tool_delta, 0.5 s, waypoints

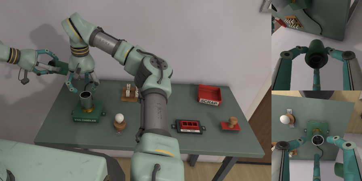R -180 478 582, -3 100 1, -88 -3 47, 63, tips 0 -39 146, 34 20 147, -34 20 147. L -341 478 715, 66 57 49, -63 77 -6, 52, tips 0 34 146, 30 -17 146, -29 -17 146. Camera 641, 3 64 76, 100 -4 0

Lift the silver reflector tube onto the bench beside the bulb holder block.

R497509511503499520501t500500500i500500500m500500500 L501500500500500500485t500474490i469518484m529518485
